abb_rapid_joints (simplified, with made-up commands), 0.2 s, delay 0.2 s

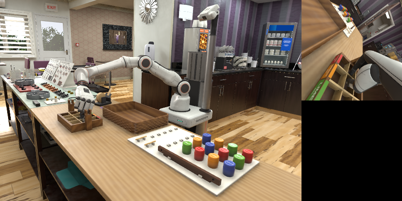R joints 24 53 54 21 90 -153, 792 -148 826, 34 5 -94, 12 99 9, 3, tips 21 49 176, 22 84 178, 9 62 95, -14 58 86, -31 57 77. Torso joints 374. Base. Camera 1314 938 1248, -68 -69 -25, -72 70 3
MoveAbsJ [24.5,52.9,53.7,21.3,90.0,-153.2], v10, fine, tool0;
g_MoveTo 3.1;
Set_thumb [20.9,48.7,176.2];
Set_index [22.3,83.9,177.7];
Set_middle [9.5,62.2,94.8];
Set_ring [-13.9,57.9,85.8];
Set_little [-31.2,56.9,76.8];
Set_torso [374.4];
Set_base [0.0,0.0,0.0];

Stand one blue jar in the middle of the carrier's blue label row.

MoveAbsJ [23.8,47.7,51.5,18.2,95.0,-148.8], v300, fine, tool0;
g_MoveTo 10.6;
Set_thumb [21.0,41.7,176.1];
Set_index [21.5,91.6,177.6];
Set_middle [8.8,61.6,104.1];
Set_ring [-13.7,57.7,90.0];
Set_little [-29.9,56.0,83.4];
Set_base [0.1,-0.1,0.0];
